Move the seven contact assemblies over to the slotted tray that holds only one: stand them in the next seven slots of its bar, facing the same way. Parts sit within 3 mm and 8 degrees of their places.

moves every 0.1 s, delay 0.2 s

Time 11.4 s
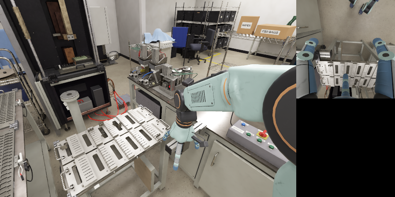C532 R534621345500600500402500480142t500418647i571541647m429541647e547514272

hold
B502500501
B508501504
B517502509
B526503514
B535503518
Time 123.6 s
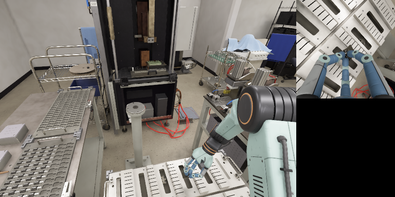C532 R558662340461588473466514593007t500490647i512506648m490505647e567539307

R541494476481526473500t500506497
R541496476483526471500i490494495
R540497476486526469500
R540499476489526468500
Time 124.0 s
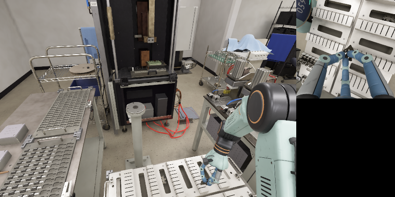C532 R574659331479590461509542590007t500491647i512507648m490505647e569537304

R538502478492524470500
R533505481495520473500
R525511484497515478500
R517516489499510484500
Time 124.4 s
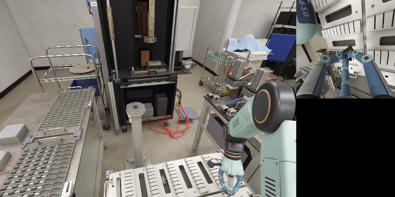C532 R592660321502587452559538571007t500491647i512506648m491505647e571537303

R508516494499505492500
R503514497
R500508499500500499500t500504498i490495495m507497497
R500503499i491496496m505497498
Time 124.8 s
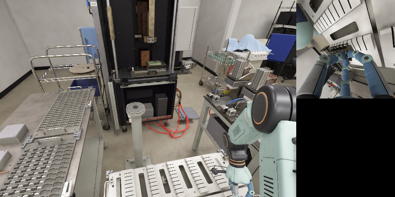C532 R598666317512585449574527562007t500491647i512506648m491505647e572541307

hold
Rm506497497
hold
R499501499
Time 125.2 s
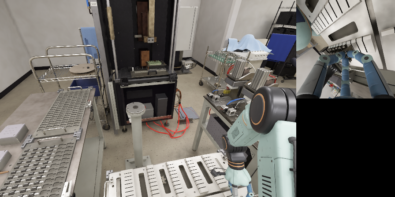C532 R598667317513585449574526562007t500491647i511507648m490505647e572541307

R499503499500499500500
R499504499
R499504499
R500502499
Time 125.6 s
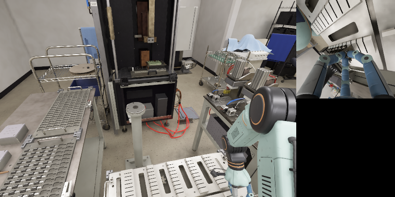C532 R598668317513585449574526563007t500491647i511507648m490505647e572542307

R500501499
R500501499498500500500
R500501500495500499500
R500501502492500498500i492494495
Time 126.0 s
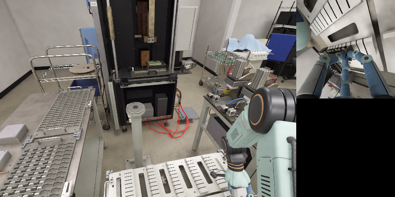C532 R598669316513585449574526562007t500490647i511507648m490505647e572542308

R499502504489500498500i491494495m508498496
R499503504489500498500t500505498i490494495m509497496
R499505503492500498500i490494494
R499506502495500499500
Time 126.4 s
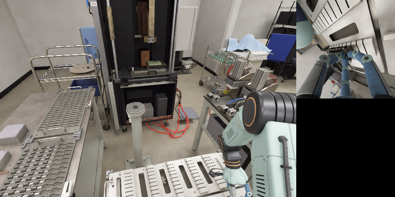C532 R598669318515578439574532559007t500490647i512507648m490505647e572549313

R500506501t500504498i492495495m506498497
R501506500500500500500i492495496
hold
hold
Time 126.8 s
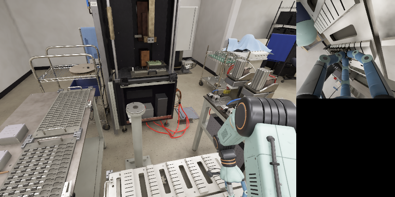C532 R598672318516574434575535557007t500490647i512506647m490505647e572553316

hold
hold
R500501499
hold
hold
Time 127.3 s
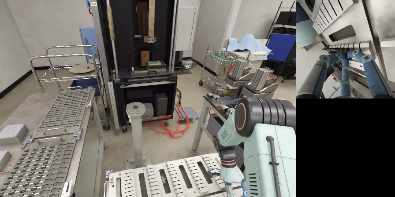C532 R598672318516574434575534557007t500490647i512506648m490505647e572553316

Ri491496496m506497497
Rt500502499i496498498m503499498
Rt500499500i501500500m499500500
Rt500497500i502501500m498501500
Rt500495500i504502500m496502500
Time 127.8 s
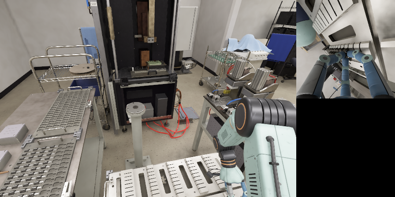C532 R598672318516574434575534557008t500490647i512507648m490505647e572553316

hold
Rm497502500
Ri503502500
hold
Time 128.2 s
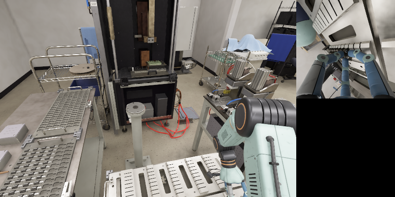C532 R598672318516574434575534557016t500485647i515508647m486507647e572553316

R499497502i503502501
R499493505t500497500i505503501m498501500
R499488507t500485500i513508500m489507500
R498484508t500474500i520512499m479513500
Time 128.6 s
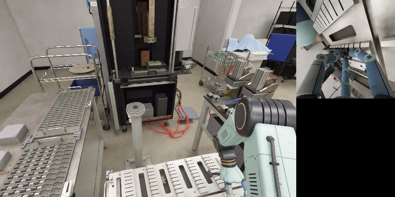C532 R598670319516574434575534557019t500485647i517509648m485508647e572553316

R496482508501499500500t500469500i528516499m470518500
R493481508502498501500t500463499i532519499m466520499
R488484507503498502500t500468499i528516499m470517499
R483489507505497503500t500477499
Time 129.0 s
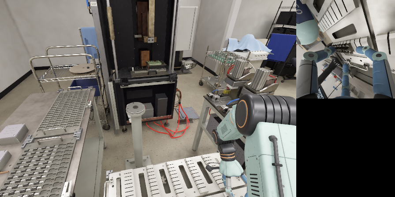C532 R596663322516575436574534558082t500452647i543525648m458524648e569548313

R480493507506496504500
R479495507506496504500
R478497508506496504500i501501500
R479498508506496504500
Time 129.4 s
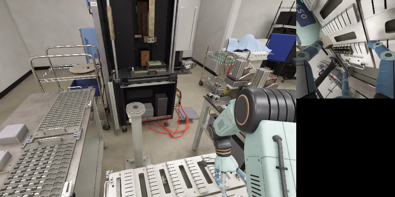C532 R586659326516582444568532566126t500429646i561535646m439535647e564542309

R479498508506495504500
R478498508506495504500
R478499508506496504500
R478500508507496504500
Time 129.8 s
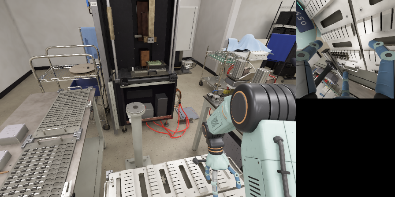C532 R576659330515587453561530574126t500429646i562536647m439535647e559538306

R478500507507496504500
R478500507506496504500
R478501508506496504500
R479501508506496504500
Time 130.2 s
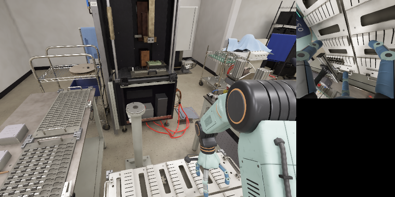C532 R567659333512592462554526580126t500429646i562536647m439535647e555535303

R479501508506496504500
R478501508507496503500
R478502507507496503500
R478502507506496504500
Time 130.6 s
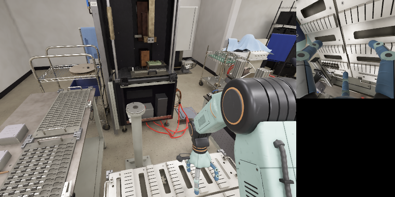C532 R557660337510595472548520585126t500429646i562536647m439535647e551533301

R479502508506497504500
R479503508506496504500
R479503507506496504500
R478503507506496504500
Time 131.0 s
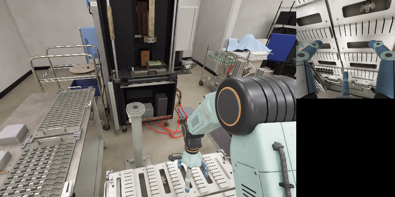C532 R549661340506598480543516589126t500429646i562536647m439535647e548532300

R479504508506497503500
R479504508506497503500
R480505507506496503500
R479506507507496504500
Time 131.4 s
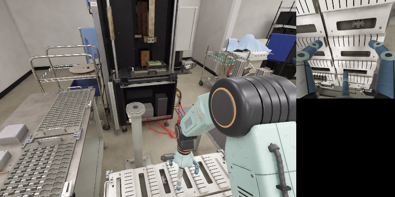C532 R539662343503599489537509592126t500429646i562536647m439535647e545531299

R479507507506497504500
R480508507506497503500
R483511506505497502500
R487515504504498502500
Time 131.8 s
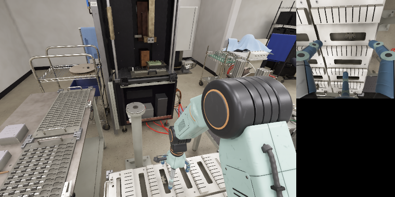C532 R529666347498600499531502595126t500429646i562536647m439535647e541532300

R493517503
R498516501501499501500
R500511500
hold
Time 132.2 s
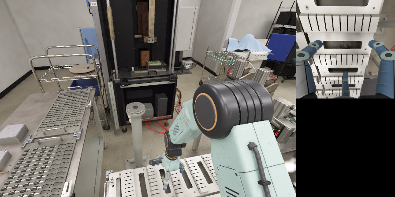C532 R526672348496600501530500596126t500429646i562536647m439535647e539536303

hold
R497502499500501500500
R495505499
R494507498500501500500
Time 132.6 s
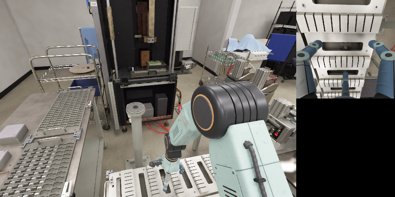C532 R525674348496600502530500595126t500429646i562536647m439535647e539537304

R493507498500502500500t500507500i495497500m505497500
R494506499t500513500i489494500m511494500
R496504499m502499500
R497503499t500508500i490494500
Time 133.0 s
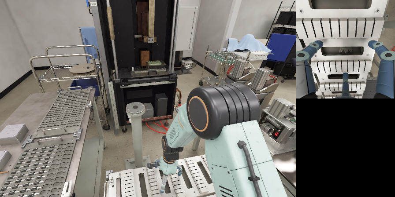C532 R523676347497600502532499595121t500435646i557533647m436537645e537539305

Rt500504500i489494500m503498502
Rt500503500i489494500
Rt500503500i490494500
Rt500505500i490494500m505497502
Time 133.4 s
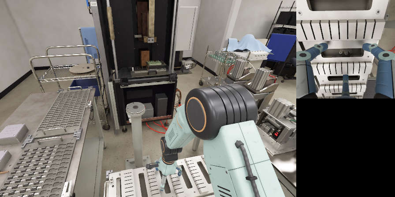C532 R523677347497600502532499595106t500443646i543525647m434538645e536539305

Rt500505500i490494500
Rt500505500i491495500m504497502
Rt500504500i496497500
Rt500504500i497498500
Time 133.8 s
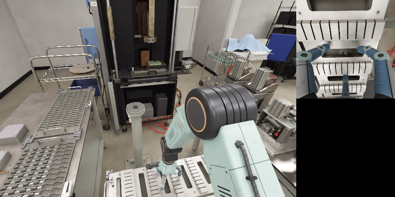C532 R523677347496600502532499595095t500449646i533519647m434538645e536539305

Rt500505500m504498501
Rt500509500
Rt500511500
Rt500507500m504497502
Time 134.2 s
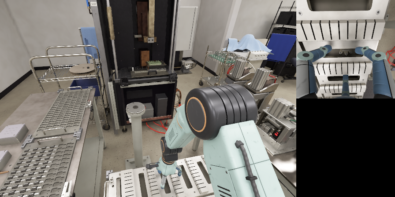C532 R523677347496600502532499595088t500456646i531518647m434539645e536539305

Rt500499500i495497499m509495503
Rt500497499i494497498m511494503
Rt500501499i491495498m513492502
hold
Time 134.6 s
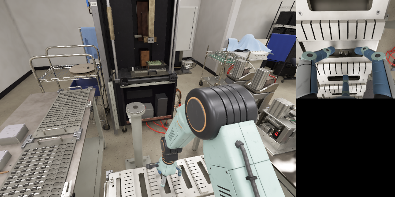C532 R523677347496600502532499595084t500459646i528516646m434538645e536539305

Rt500503500i496498500m512493502
hold
hold
hold
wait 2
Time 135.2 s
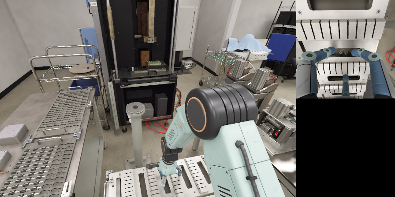C532 R523677347496600502532500595076t500462646i522513645m435538645e536539305

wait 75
R499500501501499499500
R501500502501497498500
R502500504500495497500
R503500506500494497500
R503500505501494497500
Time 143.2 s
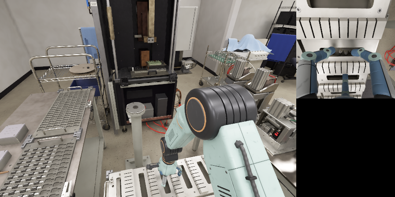C532 R524677348499600502527498596073t500462646i522513645m439534646e536540306

R503501504501495497500t500503500i498499500m510496501
R501502503500497498500i498498500
R500502502500498499500t500503500i497498500m507497501
R500502501t500503500i497498500m508497501
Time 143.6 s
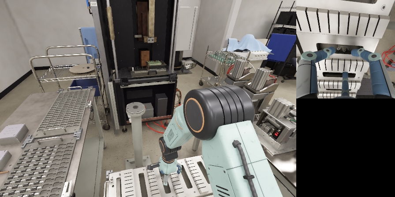C532 R525678350503600503522497598067t500464646i520512645m444531647e536541307

hold
Rt500503500i498499499m508497500
hold
Rt500501500
Rt500497500i505503501m509496500
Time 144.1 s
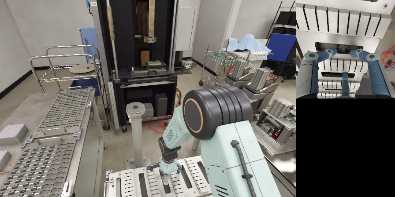C532 R526678350503600503521496598060t500468646i517510644m445530647e536541307

Rt500491501i515509503m513494501
Rt500487501i521512502m515493500
Ri518510501m516492500
Rm519491499
Ri505503500m521490499
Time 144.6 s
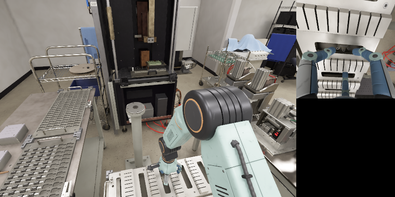C532 R526678350503600503521496598080t500457647i534520647m446530646e536541307

Rm524489499
Rm526488498
Rm528487497
Rm529486496
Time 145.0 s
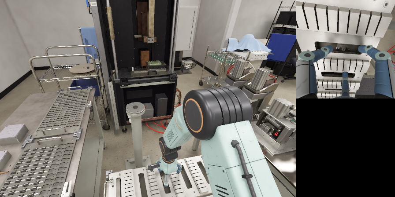C532 R526678350503600503521497598084t500455647i539522647m448529646e536541307

Rm531485495
Rm533484495
Rm534483494
Rt500501500i499500500m515493500
R496499499t500504499i494497499m510495500
Rt500505499i494496499m508496500
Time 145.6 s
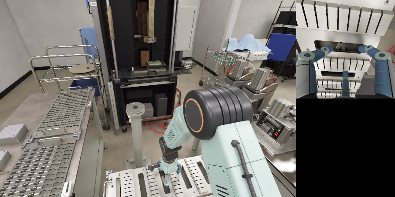C532 R526678350503600503521497598082t500455647i539522647m451528647e535541307

R497500499m508496499
Rt500502500m509495500
R499500500m510495500
Ri499500500
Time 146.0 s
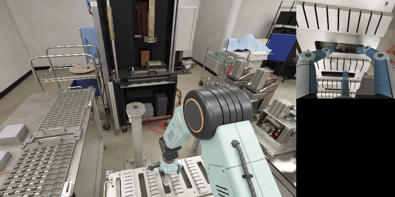C532 R526678350503600503521497598076t500460646i533519646m448529646e536541307

Ri500501500m509496500
R498500499500500499500i499500500m509495500
R498501499501501498500
R498502498501501497500
R498502497501501496500
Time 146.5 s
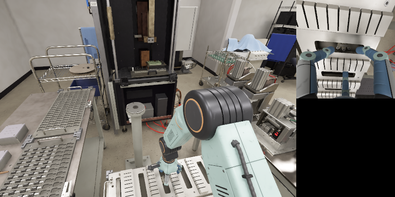C532 R526678350504600503522496598076t500460646i533519646m449529646e535541307

R499503497501501495500
R498503498501502495500m509494500
R498503498501502495500
R498503499501502495500
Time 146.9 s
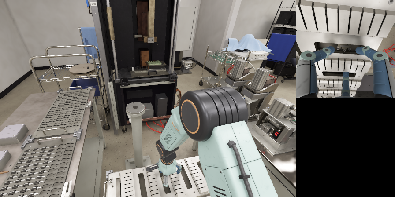C532 R526679349510599505522493597076t500460646i532519646m449531646e533542307

R498503499501502496500
R498502499501501496500
R499502499501501497500
hold
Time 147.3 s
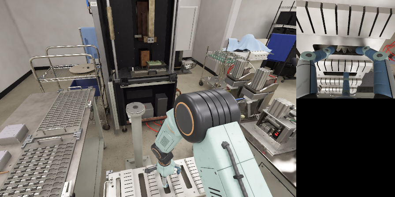C532 R526681349517598506524490596076t500460646i532519646m449532646e530543307

R499501499500500499500
hold
hold
hold
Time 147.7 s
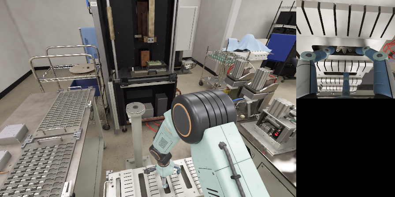C532 R526681349519598507524489596076t500460646i532519646m449532646e529544307

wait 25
R498500498t500503499i497498499m513490500
Rt500510498i488493497m522485499
Rt500516496i480488493m531480496
Rm530480495
R497501498t500514496i485491494m534478493
Ri489496496
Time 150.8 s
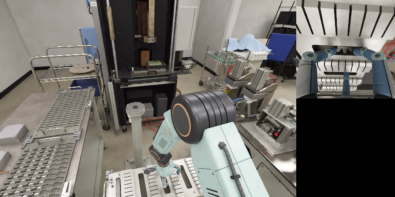C532 R526681349519598506524489596057t500471644i520509642m451531646e529544307

hold
R496501499
R496501498
R496501498
R495502498t500507498
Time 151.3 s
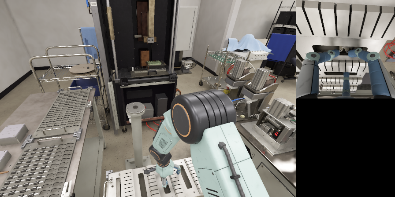C532 R526681349519598506525489596052t500475643i517506641m451532646e529544307

hold
Rt500506498i493500498m534477493
Rt500505498i494500498m533477493
Rt500504499i495501499m533478494
Ri496501499m532478494
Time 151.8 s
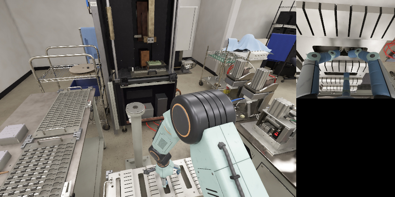C532 R526681349519598506525489596052t500476643i516506641m450533646e529544307

Rt500503499
R496501498500500501500
R496499498499500504500m531478495
R497498498498500507500i497501500
R497497498498500508500
R497496498499500508500t500502499m530479495
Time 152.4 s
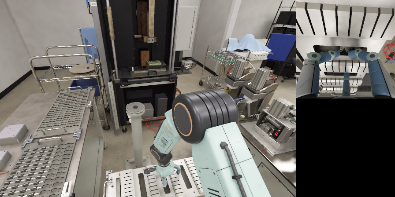C532 R526680349513599505525492596051t500477643i516506641m450533646e531543307

R497497499498500509500t500499500i499502500m529480496
R497497499498500509500t500497502i501503501m527481497
R499496499498501508500t500481507i517511507m513489502
R500497499498501508500t500455508i542525510m491502504
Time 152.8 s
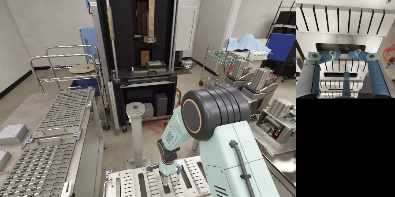C532 R526678349502600503526497597050t500477643i514508641m451532646e535541307

R500497499499500507500t500448503i549529505m479508501
R501496499499500506500t500459497i538522499m477509498
R502492500t500480496i523513495m478509495
R501487500499498501500t500491497m492504497
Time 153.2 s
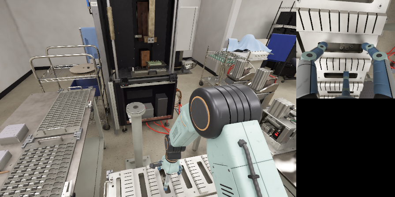C532 R526676349493600501526501597130t500426649i560535650m435538649e540539306

R497487499500492499500t500496499i506503498m499501499
R495490500500487499500m503499501
R494494500500485498500t500501500
R494497501500484498500t500501500
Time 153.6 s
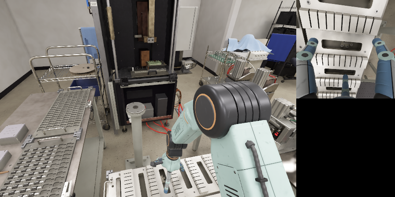C532 R526671349493600500515501599142t500417646i570541647m428541646e540536304

R493498500500484498500m501500500
R493498500500483497500
R494498500500483497500
R494499500500483497500
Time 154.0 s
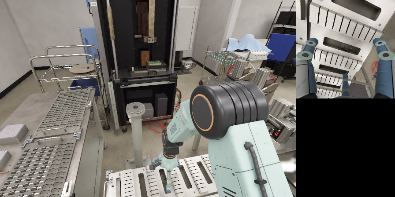C532 R523670349497600499491501600142t500418646i571541647m429541647e537536303

R494499500500483498500
R493499500500484498500
R493500500500484497500
R493500500500483497500
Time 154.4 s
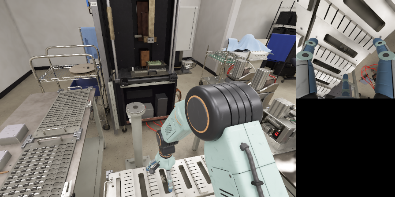C532 R520670349501600499466501594142t500418646i571541647m429541646e535537302

R494500500500483497500
R494501499500484497500
R494502499500484497500
R494503500500485497500
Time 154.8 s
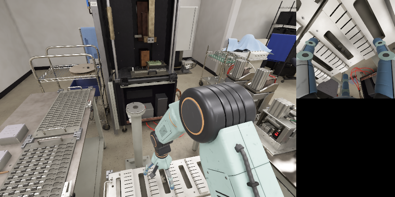C532 R517670348507600500441504580142t500418646i571541647m429541646e532537302

R496507500500491498500
R498509500500496499500
R500506500
hold
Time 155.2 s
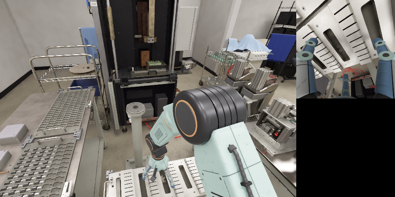C532 R516672348509600501432505573142t500418646i571541647m429541646e530539303

hold
R501503500500499500500
R502507501
R503508501
